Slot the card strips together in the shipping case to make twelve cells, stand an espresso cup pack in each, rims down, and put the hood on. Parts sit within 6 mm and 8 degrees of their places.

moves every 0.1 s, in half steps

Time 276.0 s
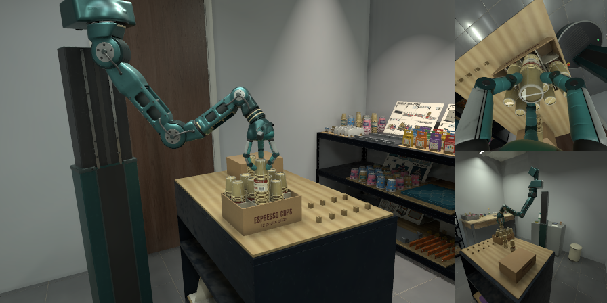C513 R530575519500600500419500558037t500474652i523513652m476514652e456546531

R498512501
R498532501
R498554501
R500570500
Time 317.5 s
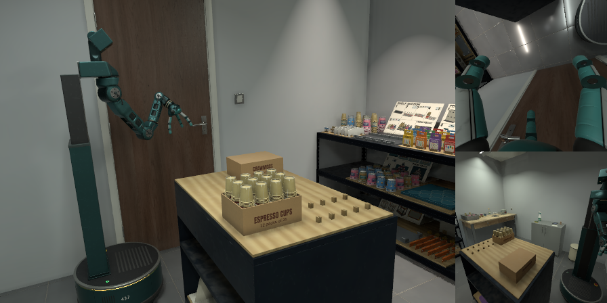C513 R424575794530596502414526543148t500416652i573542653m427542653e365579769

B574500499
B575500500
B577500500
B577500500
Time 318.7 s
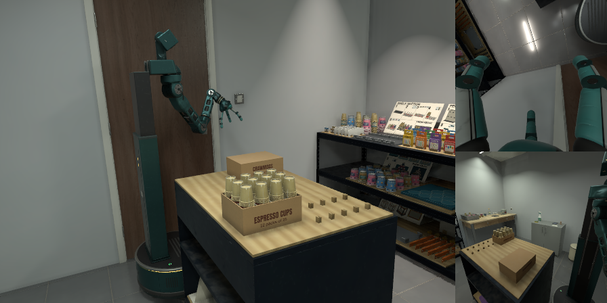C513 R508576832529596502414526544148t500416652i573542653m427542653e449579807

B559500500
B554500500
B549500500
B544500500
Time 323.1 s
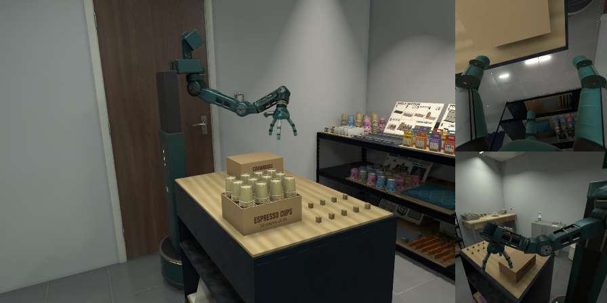C513 R577582709499600501533499594148t500416652i573542653m427542653e526546750

hold
hold
R499514494497494499500
R499530483497486499500
R499548474500480500500
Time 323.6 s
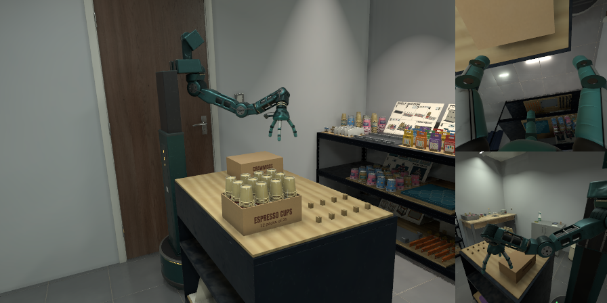C513 R577585707500600500529500596148t500416652i573542653m427542653e525548750

R501556467500476500500
R500556470499476498500
R500548476499480498500
R501536487499488498500
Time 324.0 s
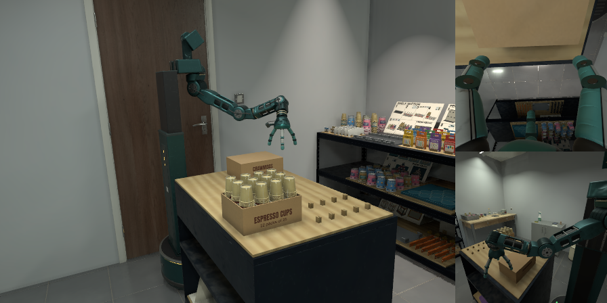C513 R577595702500600500515500599148t500416652i573542653m427542653e521552747

R500526496
R499514498
hold
hold
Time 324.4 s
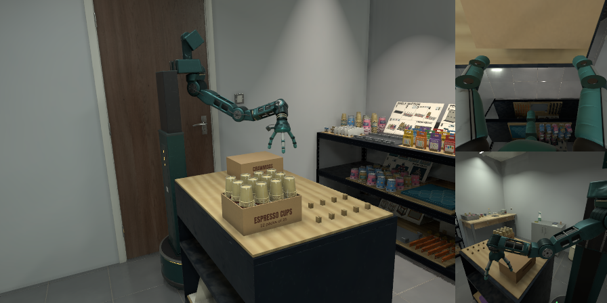C513 R577599700501600500511500599148t500416652i573542653m427542653e521554747

hold
hold
R501516502
R501534502501500502500
R498546501
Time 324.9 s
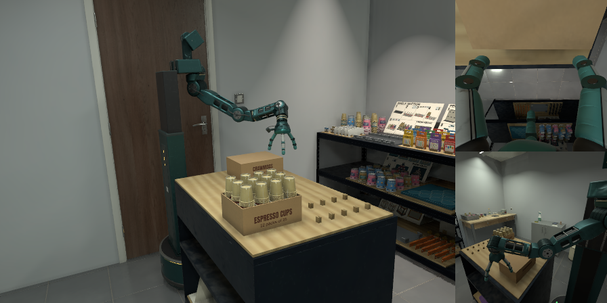C513 R577603700500600500511500599148t500416652i573542653m427542653e521554747

R498546501
R498540501
R500528500
R500514500
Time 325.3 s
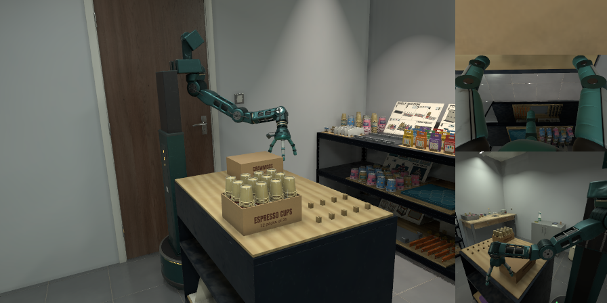C513 R577611700500600500511500599148t500416652i573542653m427542653e520555748

hold
hold
hold
R490500498
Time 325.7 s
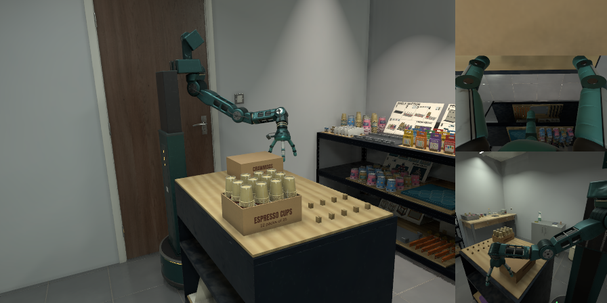C513 R577611700500600500511500599148t500416652i573542653m427542653e520555748

R482500493
R468500486
R456500480
R448500477
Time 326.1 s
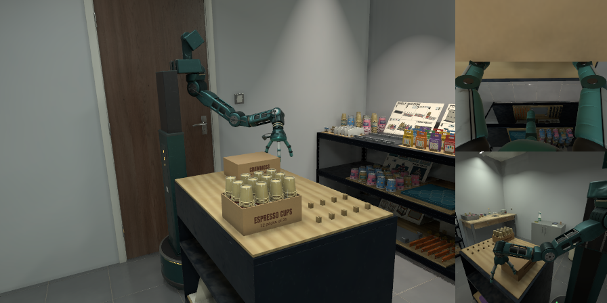C513 R570611697500600500511500599148t500416652i573542653m427542653e515561747

R445500474
R443500475
R443500475
R443500475
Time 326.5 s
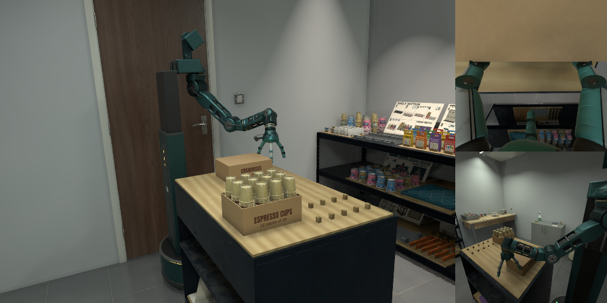C513 R558611692500600500511500599148t500416652i573542653m427542653e507568746

R443500475
R443500475
R443498475
R443500475
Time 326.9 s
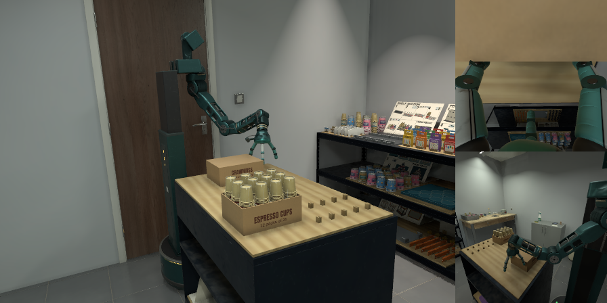C513 R546611687500600500511500599148t500416652i573542653m427542653e500574744

R443500475
R443500475
R443500475
R443500475
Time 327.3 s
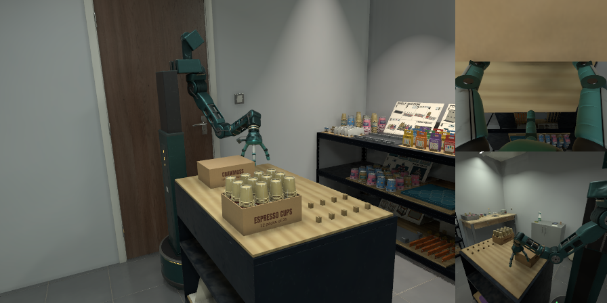C513 R534611682500600500511500599148t500416652i573542653m427542653e493577743

R443500475
R443498475
R443498475
R443500475
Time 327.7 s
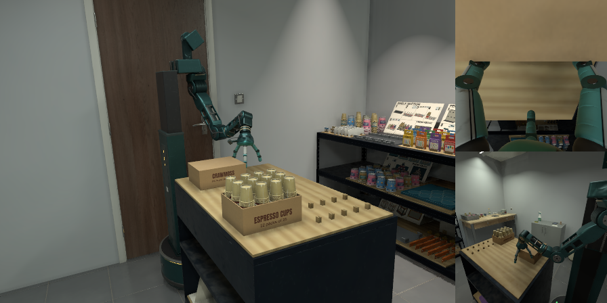C513 R524611677500600500511500599148t500416652i573542653m427542653e487580741

R443500475
R443500475
R443500475
R448500477
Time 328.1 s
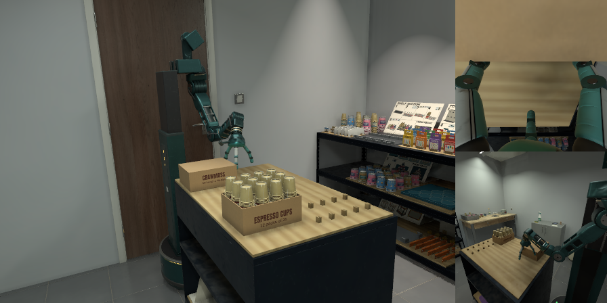C513 R510611671500600500511500599148t500416652i573542653m427542653e481581739

R454500479
R464498483
R474498490
R487500495
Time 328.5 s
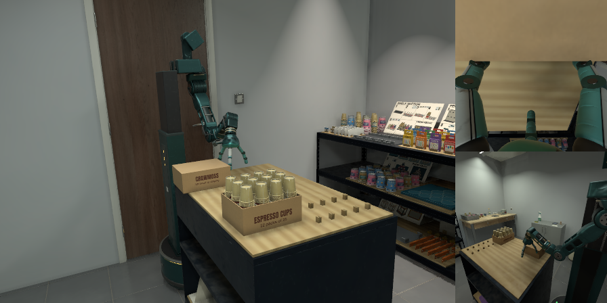C513 R504611668500600500511500599148t500416652i573542653m427542653e477582738

hold
hold
hold
R503482501
R506464504
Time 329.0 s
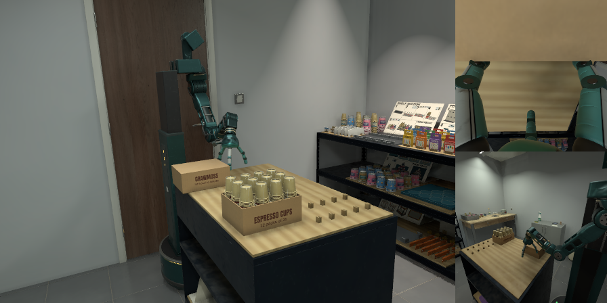C513 R503611668500600500511500599148t500416652i573542653m427542653e477582738

R511440504
R511426506
R508418503
R505418502
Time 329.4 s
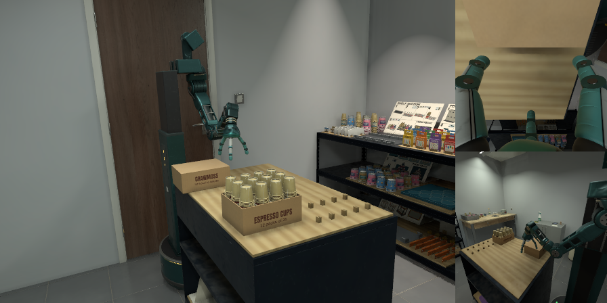C513 R506596669500600500511500599148t500416652i573542653m427542653e481577733

R503428501
R501442502
R500458500
R500470500
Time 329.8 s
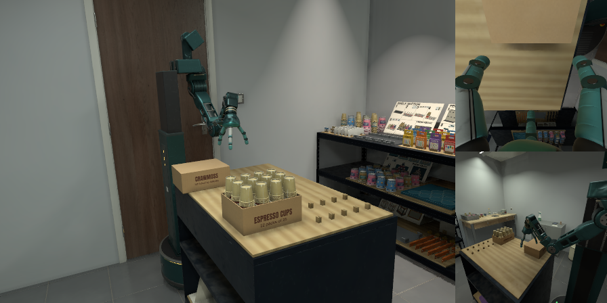C513 R506583669500600500511500599148t500416652i573542653m427542653e484572728

R500484500
hold
hold
hold
B500500495
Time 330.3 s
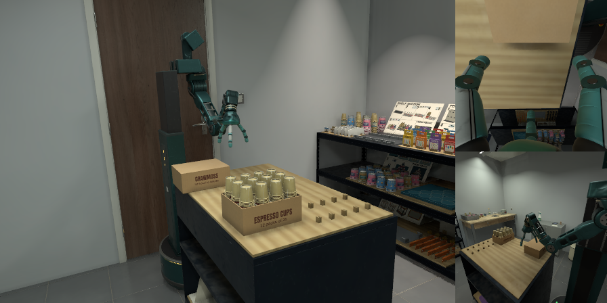C513 R506581669500600500511500599148t500416652i573542653m427542653e485571727

B500500482
B500500468
R497500499 B500500465
B500500475
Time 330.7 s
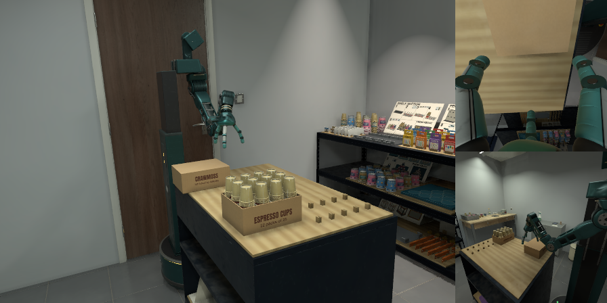C513 R498581665500600500518500598148t500416652i573542653m427542653e481571724

B498500490
B492500499
B483500502
R497500499 B474500501
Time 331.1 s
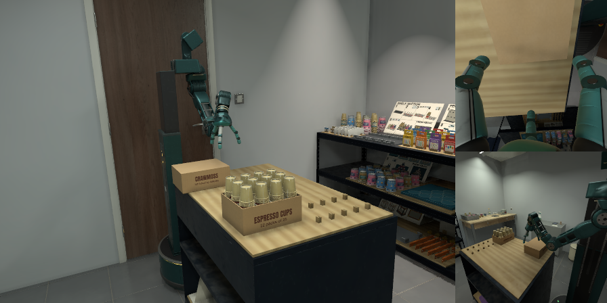C513 R495581663500600500520500598148t500416652i573542653m427542653e477571722

R494500496500500500500 B464500501
B456500501
B448500501
B442500500
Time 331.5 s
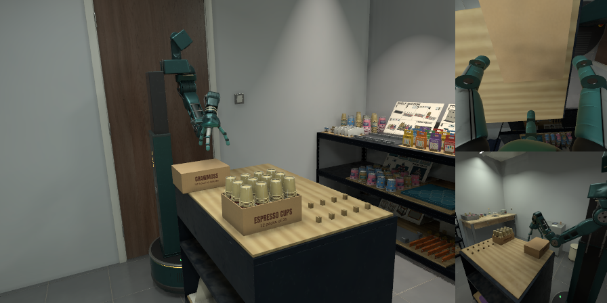C513 R477581657499600500520500598148t500416652i573542653m427542653e461571716

B437500500
B433500501
B429500501
B428500501
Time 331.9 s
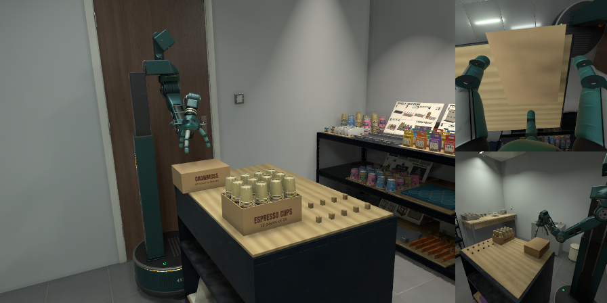C513 R452581648499600500520500598148t500416652i573542653m427542653e436571707

B427500500
B428500500
R501500502 B429500500
B432500501
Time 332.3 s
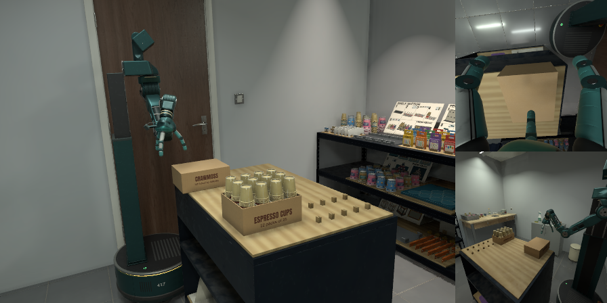C513 R423581638500600500520500598148t500416652i573542653m427542653e407571697

B437500501
B442500501
B449500500
B456500500
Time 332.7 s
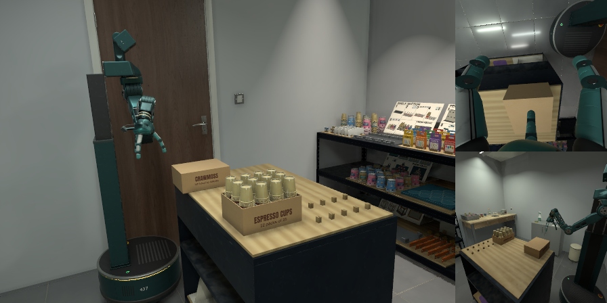C513 R400581630500600500519500598148t500416652i573542653m427542653e384571689

B464500500
B473500500
B482500500
hold
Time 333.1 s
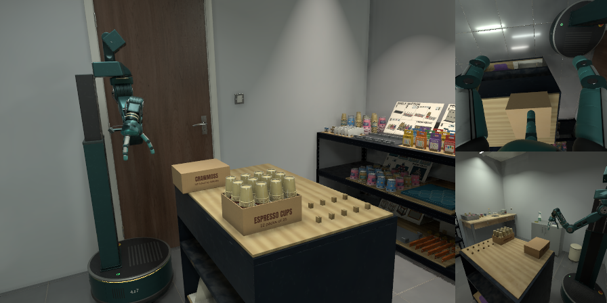C513 R389581626500600500519500598148t500416652i573542653m427542653e373571685

B498500497
B500500491
B500500482
B500500474
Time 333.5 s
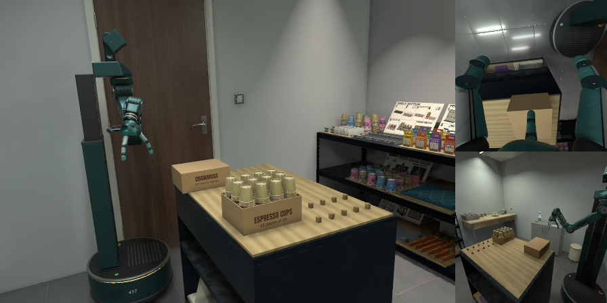C513 R386581624499600500522500598148t500416652i573542653m427542653e371571684

R495500498 B500500466
B500500459
B500500452
R500500500 B500500446
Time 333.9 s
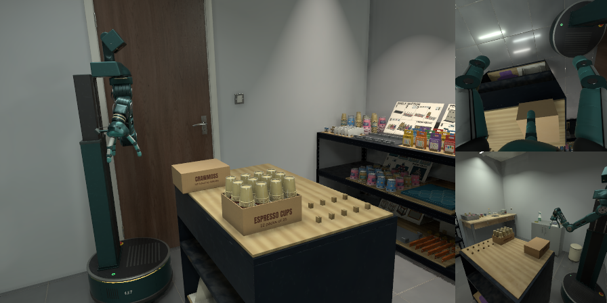C513 R373581618499600500532500595148t500416652i573542653m427542653e365571679

B500500440
B500500434
B500500428
B500500424
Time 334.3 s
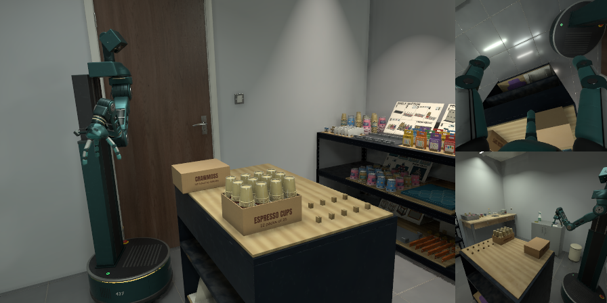C513 R350581611499600500550500587148t500416652i573542653m427542653e354571673

B500500421
B500500418
R498498501 B500500415
B500500413
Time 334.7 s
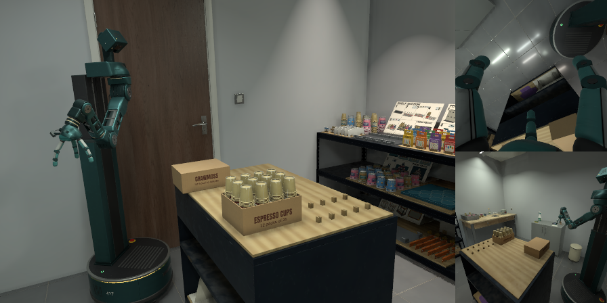C513 R321581610500600500569500573148t500416652i573542653m427542653e339571668

B500500412
B500500412
B500500412
B500500414
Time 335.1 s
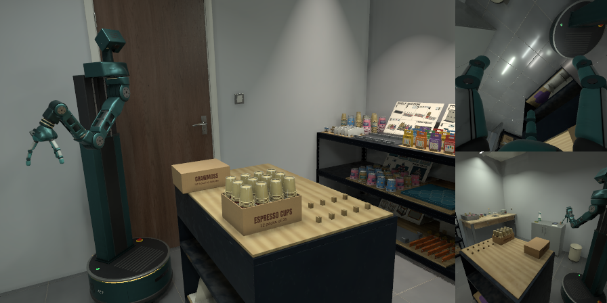C513 R289581615500600500585500553148t500416652i573542653m427542653e322571668

B500500416
B500500419
B500500423
B500500427
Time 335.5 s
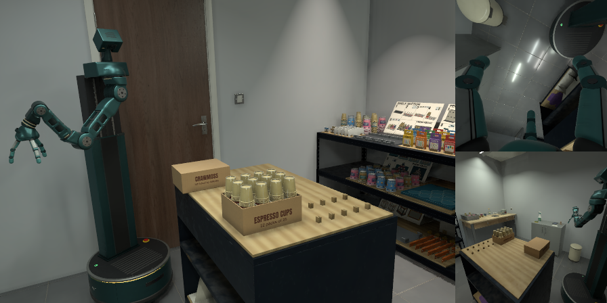C513 R262581627500600500595500532148t500416652i573542653m427542653e306571671

B500500431
R502500499 B500500437
B500500443
B500500450
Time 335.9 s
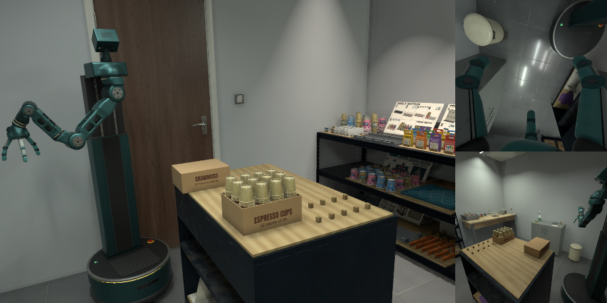C513 R244581641500600500599500514148t500416652i573542653m427542653e295571676

B500500457
B500500464
R502500499 B500500471
B500500479
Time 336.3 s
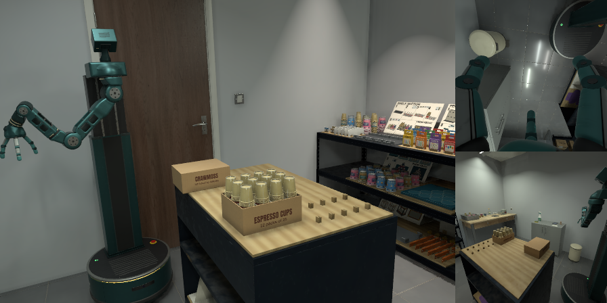C513 R234581651500600500600500503148t500416652i573542653m427542653e288571680

B500500487
R502500499
hold
hold
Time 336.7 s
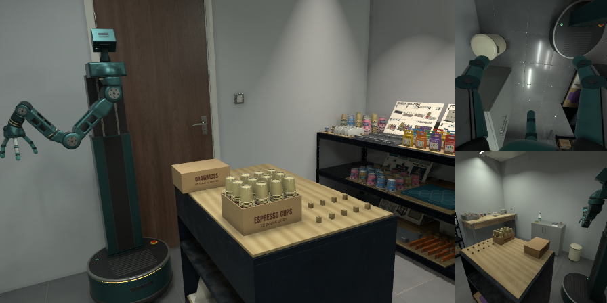C513 R232581653500600500600500501148t500416652i573542653m427542653e287571680

hold
hold
R520500491498498501500
R541500480497494503500
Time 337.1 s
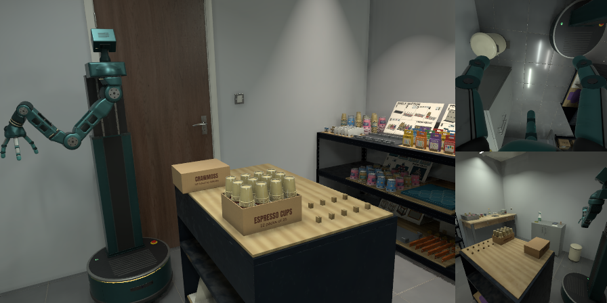C513 R235581652499600500600501502148t500416652i573542653m427542653e288571680

R569500468496490506500
R586500458494488507500
R599500452492486508500
R601500451492486508500
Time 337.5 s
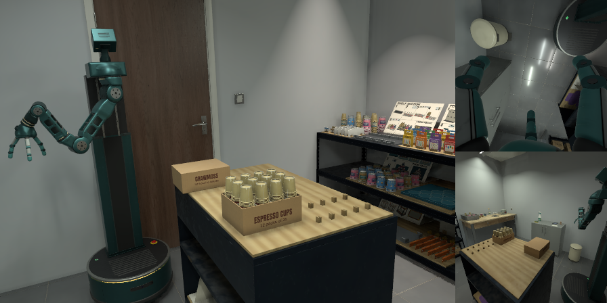C513 R250581644494600496599506509148t500416652i573542653m427542653e299577677

R602502453492486506500
R601502456493486505500
R601502457493484505500
R604500458492484506500
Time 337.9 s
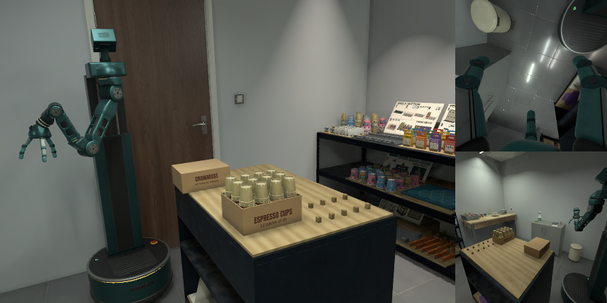C513 R273582633489599489597513521148t500416652i573542653m427542653e312582675

R607500464491486504500
R609500469492486501500
R609500474492486501500
R608502477490486502500
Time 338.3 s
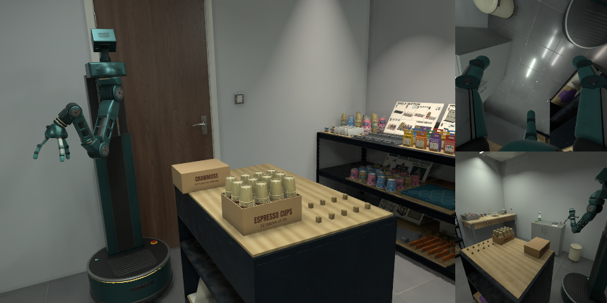C513 R296582626488597481594517529148t500416652i573542653m427542653e326585675

R608502477490484502500
R610500478490484502500
R611500479492486501500
R611502484492486501500
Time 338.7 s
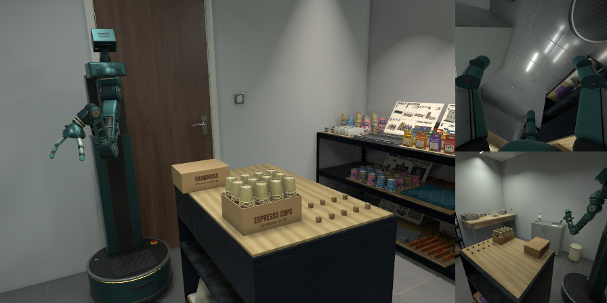C513 R319582622488596473590522537148t500416652i573542653m427542653e338587677

R610502487492486501500
R610500491493486499500
R610500497494486496500
R611500499493486494500
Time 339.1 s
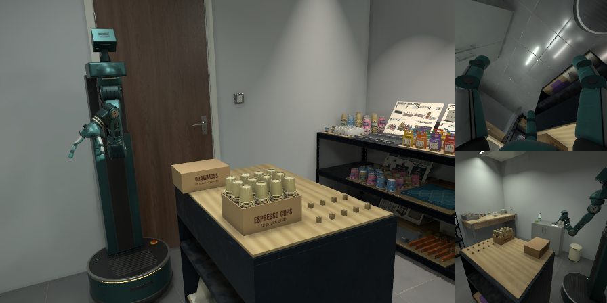C513 R342582620491594467586524545148t500416652i573542653m427542653e349588679

R610502502493486494500
R611500504494486496500
R610500506494484496500
R611500508494484496500
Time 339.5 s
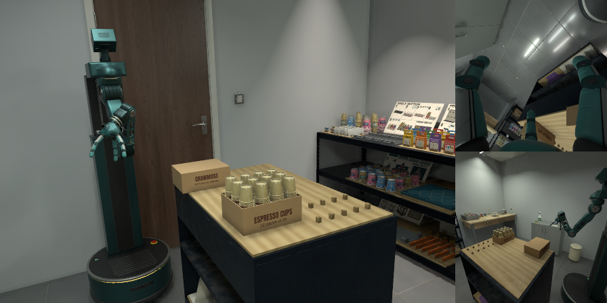C513 R365582620497592462582524553148t500416652i573542653m427542653e359587683

R610502511493486494500
R610500513495488493500
R608500518495488493500
R608500522498486495500
